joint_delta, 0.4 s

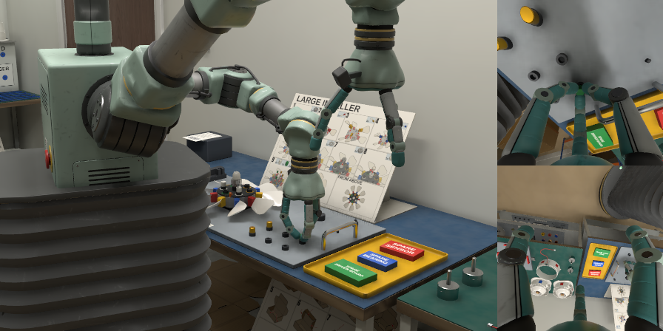R joints -17 133 25 111 -79 94 95, 389 -348 342, 0 0 -100, 0 100 0, 142, tips 0 -82 147, 71 41 147, -71 41 147. L joints 84 19 -102 98 -125 93 74, 471 46 36, 0 0 -100, 93 36 0, 9, tips 0 12 146, 10 -6 146, -11 -6 146. Torso joints 356. Base. Camera -135 -1200 584, 34 90 -27, 93 -36 0

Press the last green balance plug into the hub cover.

R501500500500500500500500 L506502502505503504500491t500486494i485509491m515510491 B500500500
